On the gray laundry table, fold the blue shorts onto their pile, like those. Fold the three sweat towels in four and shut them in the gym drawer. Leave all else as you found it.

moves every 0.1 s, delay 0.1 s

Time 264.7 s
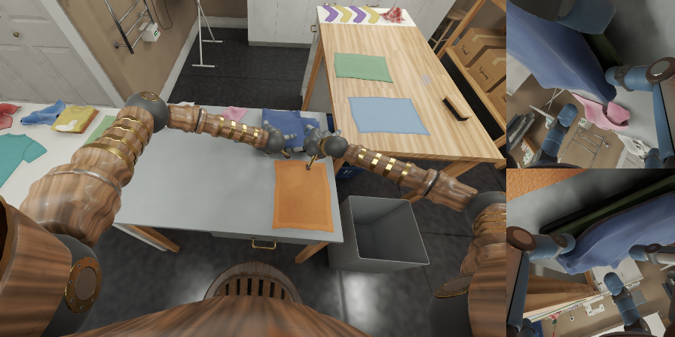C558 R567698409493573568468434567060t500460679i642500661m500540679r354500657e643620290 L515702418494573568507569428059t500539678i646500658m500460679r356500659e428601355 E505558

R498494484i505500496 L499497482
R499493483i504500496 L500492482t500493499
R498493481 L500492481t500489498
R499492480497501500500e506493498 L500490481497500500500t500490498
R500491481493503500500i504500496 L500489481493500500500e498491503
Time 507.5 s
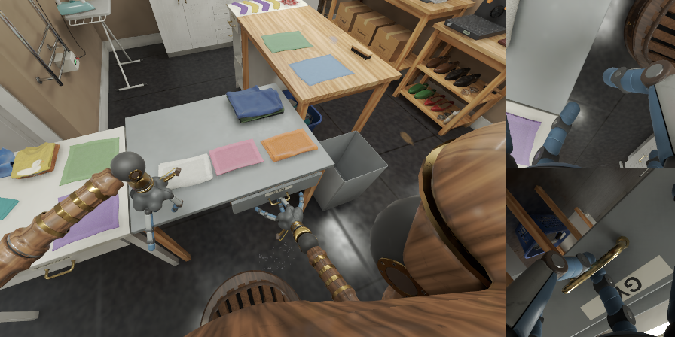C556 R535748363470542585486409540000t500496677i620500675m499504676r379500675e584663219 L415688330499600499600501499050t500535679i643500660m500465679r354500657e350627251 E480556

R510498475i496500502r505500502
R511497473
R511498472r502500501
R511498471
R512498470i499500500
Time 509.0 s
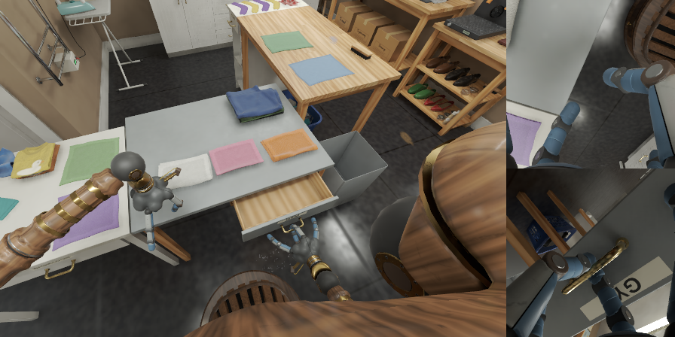C556 R548748328469542585486409540000t500496677i615500677m495505676r385500677e590646196 L415689330499600499600501499050t500535679i643500660m500465679r354500657e350627251 E480556

R509498479
R508498482
R507498484
R506498487
R505498489
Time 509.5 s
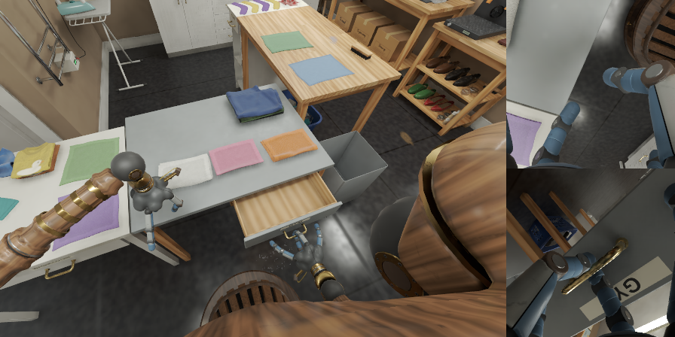C556 R550748322469542585486409540000t500495677i615500677m494505676r385500677e591643193 L415689330499600499600501499050t500535679i643500660m500465679r354500657e350627251 E480556

hold
hold
hold
R504499493
R505499491
R505499489
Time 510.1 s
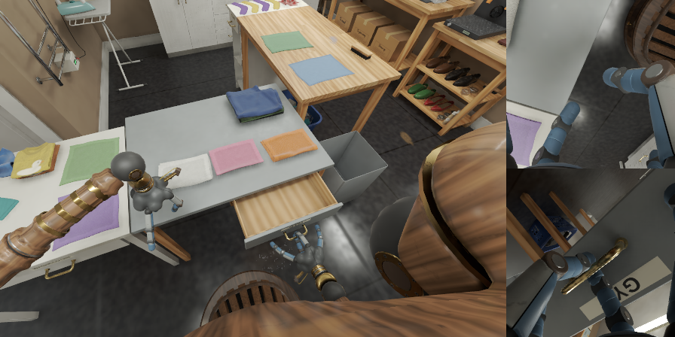C556 R550748321469542585486409540000t500495678i615500677m493505677r385500677e591643192 L415689330499600499600501499050t500535679i643500660m500465679r354500657e350627251 E480556

R506499488
R506499488
R506499488
R506499488
R506499488
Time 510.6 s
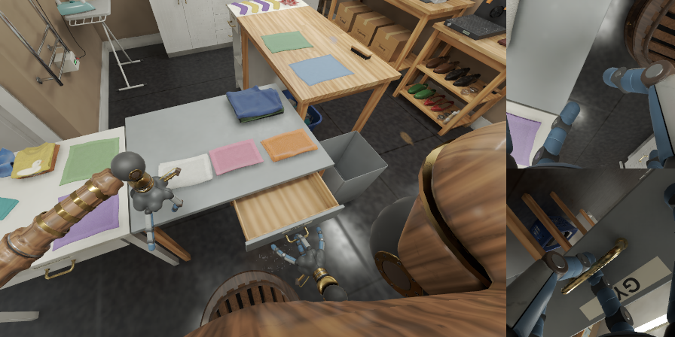C556 R551748318469542585486409540000t500495678i615500677m493505677r385500677e591641191 L415689330499600499600501499050t500535679i643500660m500465679r354500657e350627251 E480556

R505499489
R505499489
R506499488
R506498488
R505498488
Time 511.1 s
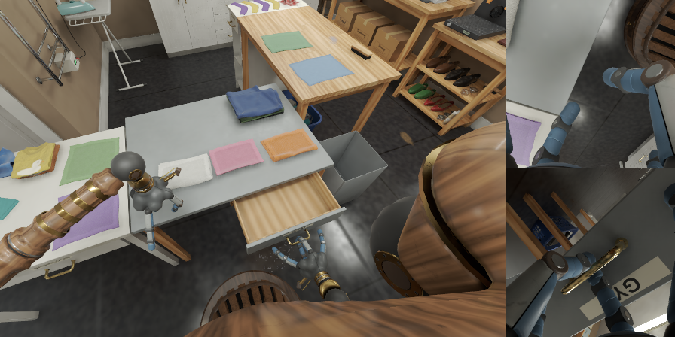C556 R552748315469542585486409540000t500495678i615500677m493505677r385500677e591640189 L415689330499600499600501499050t500535679i643500660m500465679r354500657e350627251 E480556

R505499489
R505499488
R506498488
R506498488
R505499489
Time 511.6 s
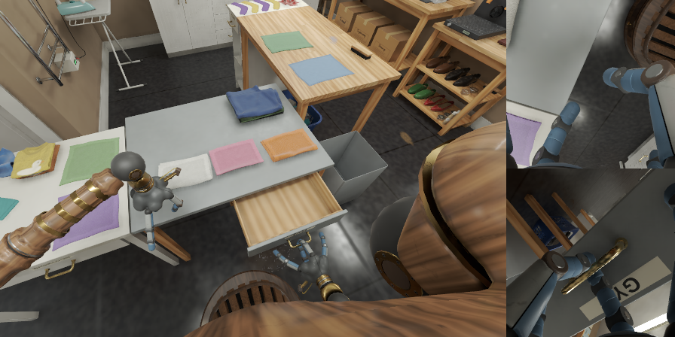C556 R553748312469542585486409540000t500495678i615500677m493505677r385500677e592638188 L415689330499600499600501499050t500535679i643500660m500465679r354500657e350627251 E480556

R505499489
R505498488
R505498488
R505499488
R505499488
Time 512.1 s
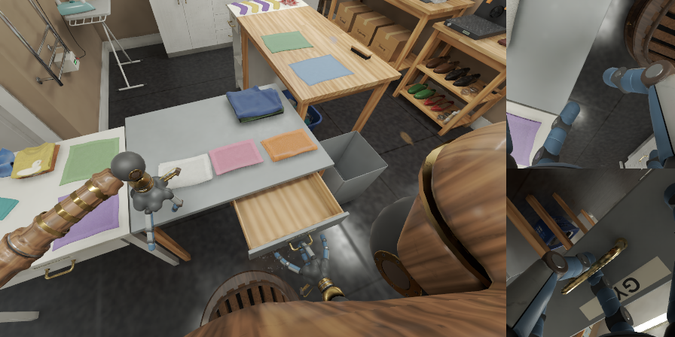C556 R554748309469542585486409540000t500495678i615500677m493505677r385500677e592637187 L415689330499600499600501499050t500535679i643500660m500465679r354500657e350627251 E480556

R505499488
R505499488
R505498488
R505498488
R505499488
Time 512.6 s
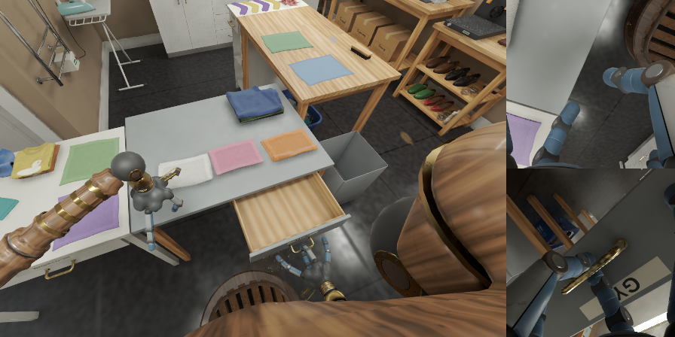C556 R555748306469542585486409540000t500495678i615500677m493505677r385500677e592635186 L415689330499600499600501499050t500535679i643500660m500465679r354500657e350627251 E480556

R505499488
R505499488
R505499488
R505499488
R505498487
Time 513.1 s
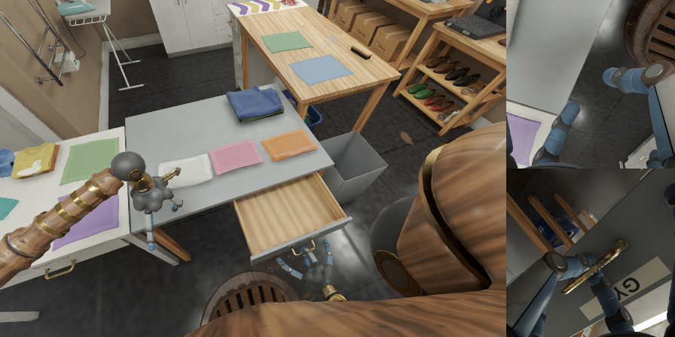C556 R556748303469542585486409540000t500495678i615500677m493505677r385500677e592634185 L415689330499600499600501499050t500535679i643500660m500465679r354500657e350627251 E480556

R505498487
R500499498500500500500
R500498499
R502497496
hold
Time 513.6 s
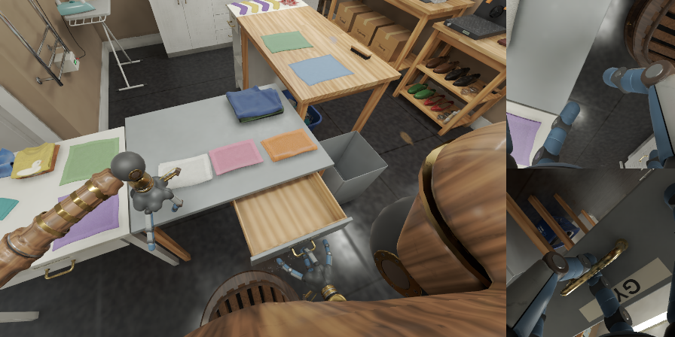C556 R556748304469542585485409540000t500497677i615500677m491504676r385500677e592634185 L415688330499600499600501499050t500535679i643500660m500465679r354500657e349627252 E480556

hold
hold
R502497497t500520485i509500496m508470476r491500496
R502496498t500505497i519500490m508491495r484500491
Rt500494501i520500488m504506502r483500490
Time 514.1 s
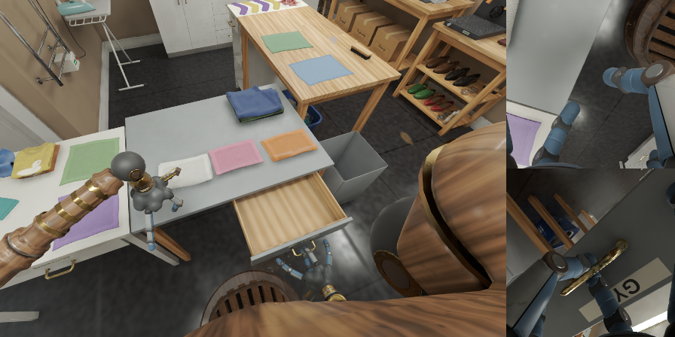C556 R556748304469542585485409540000t500495677i620500675m490504676r380500675e592634185 L415689330499600499600501499050t500535679i643500660m500465679r354500657e350627252 E480556

Rt500489501i518500488m504512502r484500489
Rt500484502i513500490m504517502r488500492
Rt500484501i509500493m507517502r491500494
Rt500490500r494500495
Rr495500496
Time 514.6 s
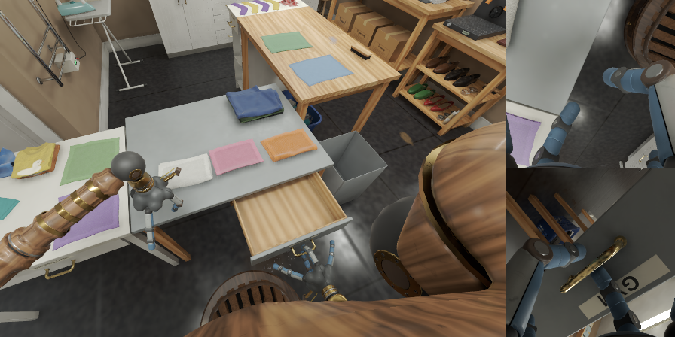C556 R557747304469542585486409540025t500476679i644500659m497521678r359500661e592633185 L415689331499600499600501499050t500535679i643500660m500465679r354500657e350627252 E480556

Ri501500499
Rr497500498
hold
hold
hold
hold
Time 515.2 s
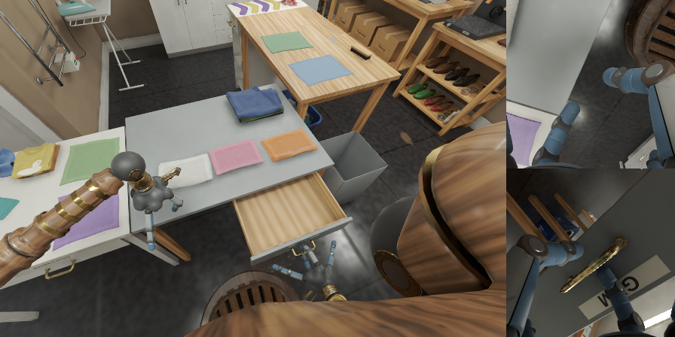C556 R556747304469542585486409540031t500474679i646500658m499525679r354500658e592633185 L415689331499600499600501499050t500535679i643500660m500465679r354500657e349627252 E480556

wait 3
R502499496
R503498492
R504496489
R504495489
R505496488
R505496488
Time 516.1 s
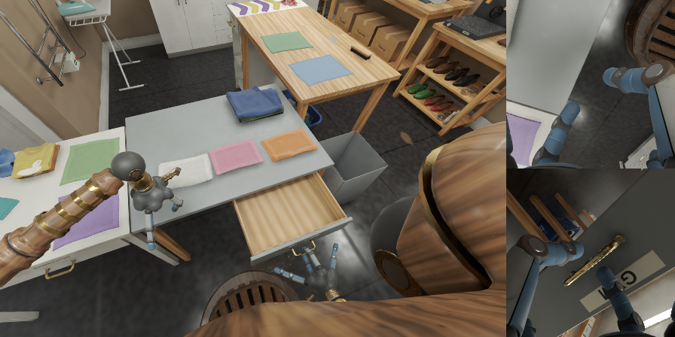C556 R558746299469542585486409540031t500474679i646500658m500525679r354500658e593630182 L415689331499600499600501499050t500535679i643500660m500465679r354500657e349627252 E480556

R504496489
R503497491
hold
hold
R501500500
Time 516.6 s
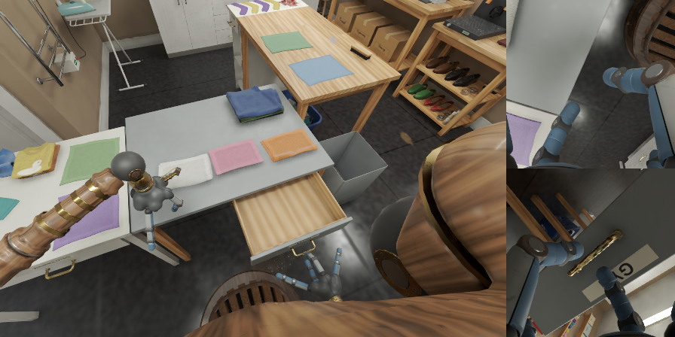C556 R560745295469542585486409540031t500474679i646500658m500525679r354500658e593627180 L415689331499600499600501499050t500535679i643500660m500465679r354500657e349627252 E480556

hold
R501499499
R500495499e499495499 L501495499e500496500
R500488499e499488500 L501487499e500488500
R500481500e500481500 L500480500e500481500
R501476500e501477499 L500475500e500478501
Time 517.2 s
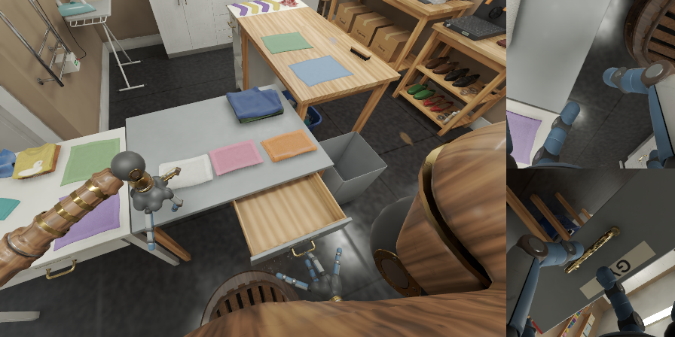C556 R560744295469542585486409540031t500474679i646500658m500525679r354500658e593627180 L415688331499600499600501499050t500535679i643500660m500465679r354500657e349627252 E480556

R501475500e501476498 L501474499e499478501
R501477499e500478498 L501476499e500479501
R500480499e500480500 L501480499e500481500
R500481499e500481500 L501481499e500481500
R501482500e500481500 L501481499e500481500
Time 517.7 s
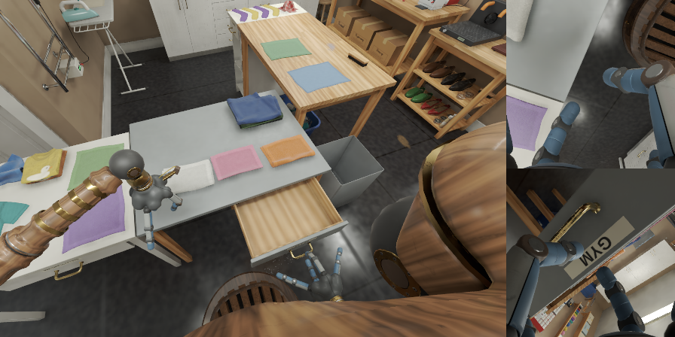C556 R560743295469542585486409540031t500474679i646500658m500525679r354500658e593625180 L415687331499600499600501499050t500535679i643500660m500465679r354500657e349625252 E480556

R501483500e499482501 L501483499e500481499
R500488500e499486503 L501488499e501483498
R500495499
hold
hold
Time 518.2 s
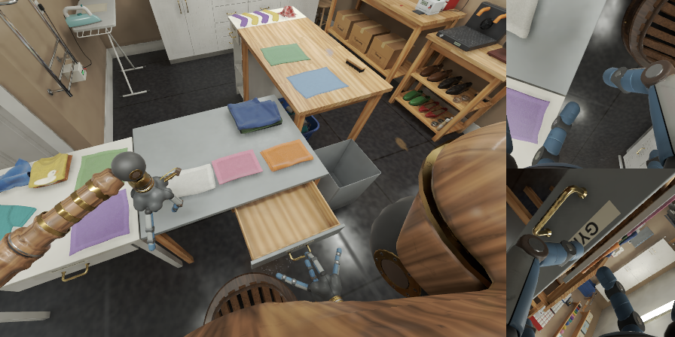C556 R560745295469542585486409540031t500474679i646500658m500525679r354500658e593628181 L415689331499600499600501499050t500535679i643500660m500465679r354500657e349627252 E480556

L500498500
hold
R501499501499500500500
R499495507497500499500
R497492513496500498500
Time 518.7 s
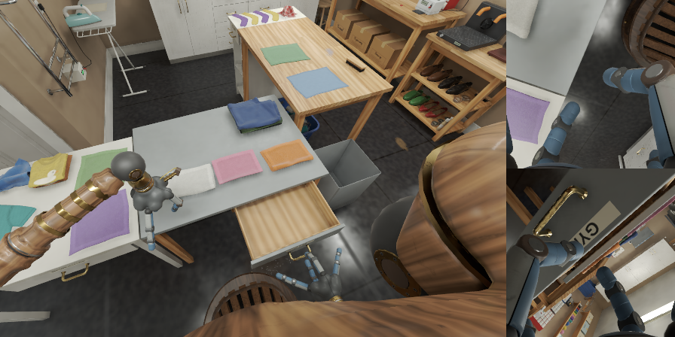C556 R560745295469543585486410540031t500474679i646500658m500525679r354500658e593627180 L415689331499600499600501499050t500535679i643500660m500465679r354500657e350627252 E480556

R496491515495500498500
R496491516494500498500
R495491517493500498500
R494491518493500498500
R493490520493500498500
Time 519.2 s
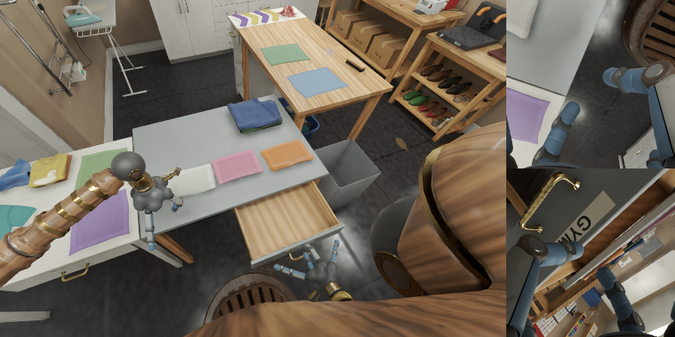C556 R557740304471554579482416551031t500474679i646500658m500525679r354500658e598626182 L415689331499600499600501499050t500535679i643500660m500465679r354500657e349627252 E480556

R492490521493500497500
R491490522493500497500
R491490522492500497500
R490490523491501497500
R489490524491502499500t500496500m500505500
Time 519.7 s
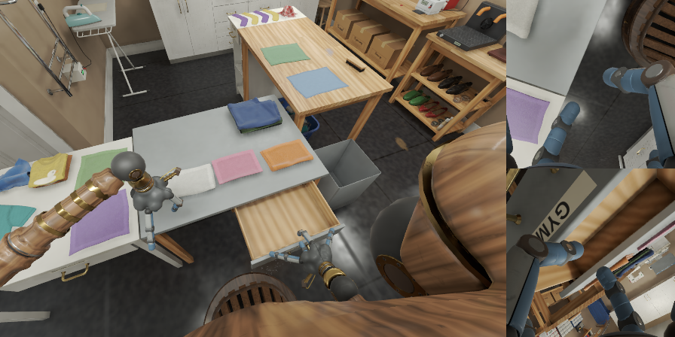C556 R553736315474565572478424561031t500474679i646500658m500525679r354500658e601629186 L415689331499600499600501499050t500535679i643500660m500465679r354500657e349627252 E480556

R488491525490505502500t500491500m500510500
R486492525489508503500t500486500m500515500
R484493525488509504500t500484500m501517500
R483494526488509504500t500485500m501516500
R482494526488510503500m500511500
